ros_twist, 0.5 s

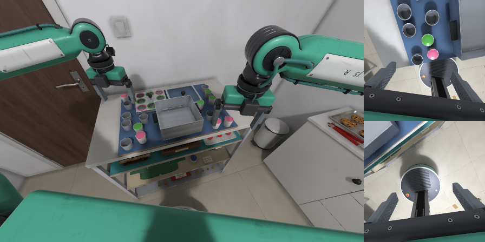R 405 -126 278, 0 0 -100, 0 -100 0, 110. L 494 301 272, 0 0 -100, 0 -100 0, 110. Base. Camera 134 10 567, 67 7 -74, 11 -99 0

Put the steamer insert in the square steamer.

right_twist: {linear: {x: -0.003, y: 0.001, z: 0.002}, angular: {x: 0.00, y: 0.00, z: 0.00}}
right_gripper: {position: 0.110}
left_twist: {linear: {x: -0.003, y: 0.001, z: 0.001}, angular: {x: 0.00, y: 0.00, z: 0.00}}
left_gripper: {position: 0.110}
cmd_vel: {linear: {x: 0.037, y: -0.029}, angular: {z: 0.095}}
